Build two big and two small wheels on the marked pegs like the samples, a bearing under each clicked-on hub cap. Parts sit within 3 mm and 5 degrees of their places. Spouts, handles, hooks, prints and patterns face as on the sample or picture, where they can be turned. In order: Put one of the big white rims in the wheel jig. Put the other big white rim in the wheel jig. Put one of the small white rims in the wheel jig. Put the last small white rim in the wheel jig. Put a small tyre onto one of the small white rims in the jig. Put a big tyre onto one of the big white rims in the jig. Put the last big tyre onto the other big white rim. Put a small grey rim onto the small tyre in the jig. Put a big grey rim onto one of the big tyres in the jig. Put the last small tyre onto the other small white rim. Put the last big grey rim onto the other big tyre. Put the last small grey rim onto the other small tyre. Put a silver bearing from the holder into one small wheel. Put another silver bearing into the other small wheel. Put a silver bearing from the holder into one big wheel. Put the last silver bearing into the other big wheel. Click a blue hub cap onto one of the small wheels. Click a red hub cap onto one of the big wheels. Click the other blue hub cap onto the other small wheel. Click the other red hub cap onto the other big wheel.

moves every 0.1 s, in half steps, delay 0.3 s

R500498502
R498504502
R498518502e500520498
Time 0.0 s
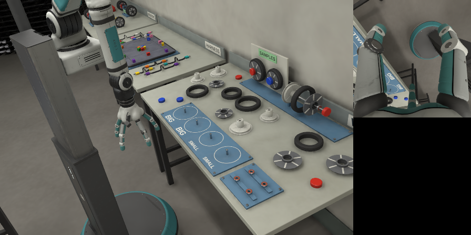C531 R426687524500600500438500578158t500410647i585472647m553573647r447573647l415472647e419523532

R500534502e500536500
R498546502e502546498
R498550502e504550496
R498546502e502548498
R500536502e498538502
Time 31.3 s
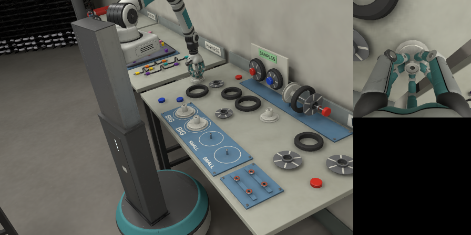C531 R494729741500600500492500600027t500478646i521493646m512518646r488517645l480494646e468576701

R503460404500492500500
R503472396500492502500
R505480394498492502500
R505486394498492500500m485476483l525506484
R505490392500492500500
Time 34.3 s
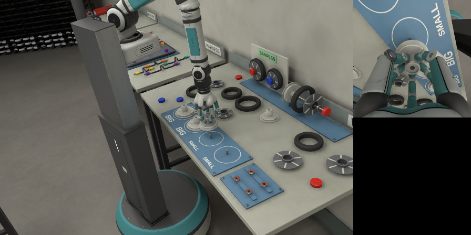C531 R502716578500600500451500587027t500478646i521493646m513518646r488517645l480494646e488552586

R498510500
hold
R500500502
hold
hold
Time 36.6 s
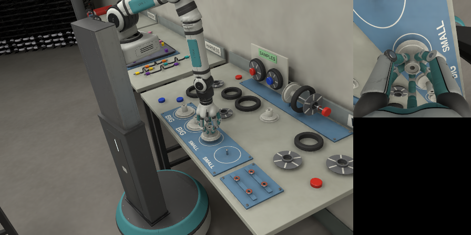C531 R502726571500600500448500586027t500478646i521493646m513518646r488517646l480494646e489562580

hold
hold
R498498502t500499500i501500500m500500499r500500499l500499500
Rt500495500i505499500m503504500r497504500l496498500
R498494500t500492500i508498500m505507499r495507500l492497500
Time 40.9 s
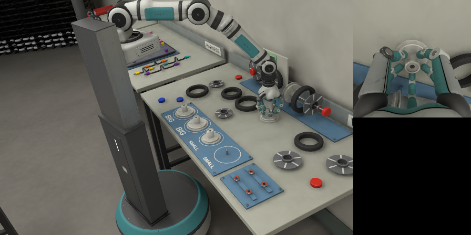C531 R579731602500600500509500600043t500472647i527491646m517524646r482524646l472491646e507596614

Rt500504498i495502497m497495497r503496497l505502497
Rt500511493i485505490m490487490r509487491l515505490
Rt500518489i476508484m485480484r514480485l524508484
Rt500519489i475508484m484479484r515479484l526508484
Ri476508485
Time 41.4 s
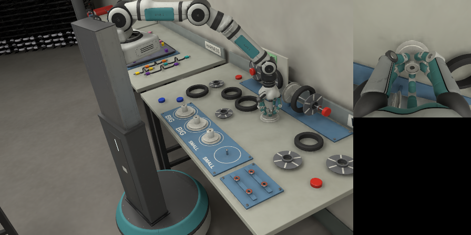C531 R579731602500600500509500600030t500478647i521493647m514519647r486519647l478493647e507597614

R496488498t500517490l525507484
R492476496
R484464486
R471456473500498500500
R455456453500494500500
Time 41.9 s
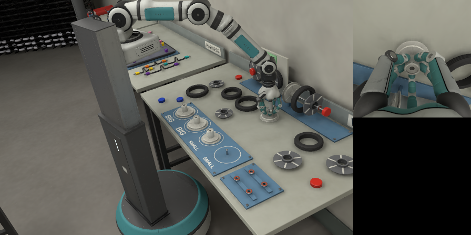C531 R579730602500600500509500600028t500480646i519494646m513518646r486518646l479494646e507596614

R440460440500494500500
R432470430500494500500
R428478426500494500500
R424486426500494502500
R424490426500494502500
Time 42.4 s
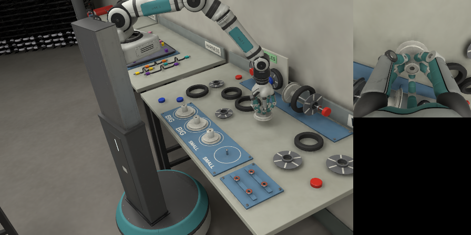C531 R568720590501600500505500600028t500480646i519494646m513518646r486518646l479494646e506580608

R426492424500494500500
R426494424500494500500
R426496424498494500500
R426498424498494500500
R426498424500494500500
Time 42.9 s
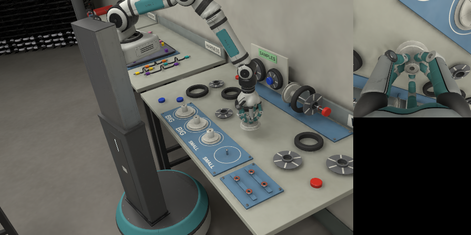C531 R548717569501600500499500600028t500480646i519494646m513518646r486518646l479494646e498569593

R426500426500494502500m484481485r516480485l525506484
R430500432498494502500
R440502440498494500500
R450502451500496500500
R461504465
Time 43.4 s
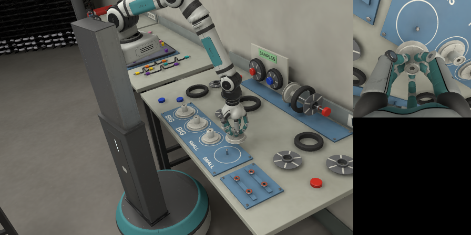C531 R528717548500600500493500600028t500480646i519494646m513518646r486518646l479494646e489566579

R477506479500498500500
R490510490
R496508498498500500500
hold
R500498502
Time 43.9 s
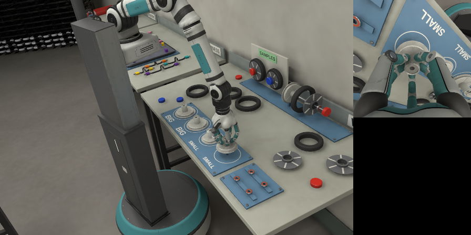C531 R517719537500600500490500599028t500480646i519494646m513518646r486518646l479493646e482566570

hold
hold
R500506500
R498514500
R498516500
R498518500
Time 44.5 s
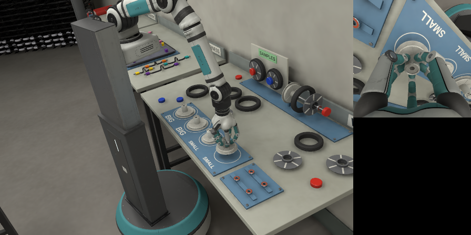C531 R517720537500600500490500599028t500480646i519494646m513518646r486518646l479493646e482567570

R498524502
R500528502t500513493i482505490m487486490r513485489l520504489
R498524502t500505498i494502497m495495497r505495497l507502497
R498516500t500499500i501500500m501500500r500501500l499500500
R498508500
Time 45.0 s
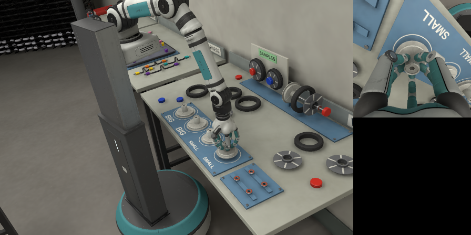C531 R517726536500600500490500599028t500480646i519494646m513518646r486518646l479493646e483572569

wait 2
R500498502t500499500i501500500m500500499r500500499l500499500
R500496502t500494500i505498500m502504500r497503500l496498500
R498494502t500490500i509497500m504507500r495506500l492497500
R498490502t500492500m504507500r495506500
R498482500t500496500i504498500m502503500r498503500l496499500
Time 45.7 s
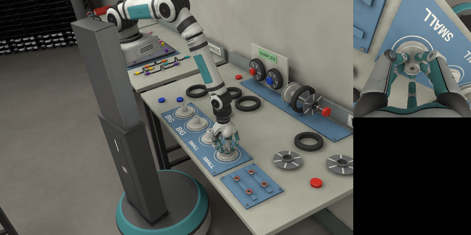C531 R517730536500600500490500599032t500478646i522493646m515520646r485520646l477493646e483576568

R500472502t500499500i502499500m501501500l498499500
R500456508t500496500i504498500m503503500r498503500l496499500
R501448520t500493500i508498500m505506500r496506500l493497500
R508464552500502500500t500490500i510497500m506508500r494508500l490497500
R515486586t500489500i511496500m507509500r493509500l489496500
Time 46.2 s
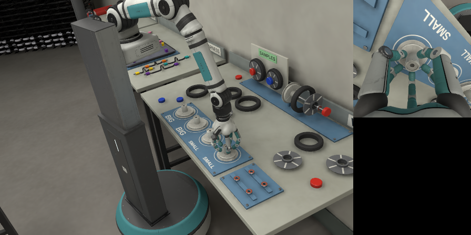C531 R517726536500600500490500599047t500469646i529490646m518526646r481526646l470491646e483573569

R517496600500502500500t500489500i511496500m507509500r493510500l489496500
R517498602t500489500i512496500m507510500r493510500l489496500
R517498602502502500500t500489500i512496500m507510500r493510500l489496500
R517500602502504500500t500488500i512496500m507510500r493510500l488496500
R517500600t500488500i512496500m507510500r493510500l488496500
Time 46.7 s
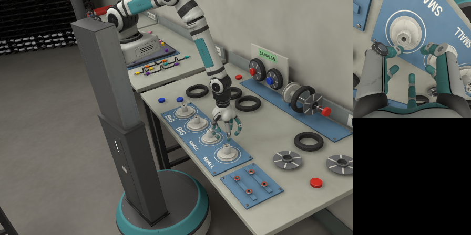C531 R520719553500600499491501600073t500455647i542486646m526536646r474536646l458486646e487562578

R517498600500502500500t500488500i511496500m507510500r493510500l488497500
R515498600500502500500t500489500i511497500m507510500r493510500l489497500
R515498602t500489500i511497500m507510500r493510500l489497500
R515498602502502500500t500491500i510497500m506508500r494508500l491497500
R515498600502504500500
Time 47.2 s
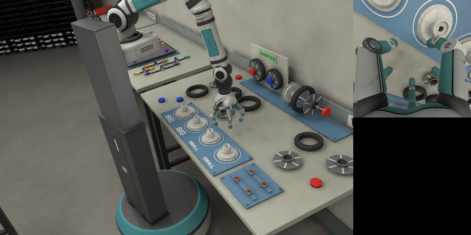C531 R525719581500600499494501600109t500437647i559481646m536550646r463550646l441481647e495559594

R515500600i503499500
R517500600
R517498600500502500500
R515498600
R515500600502502500500
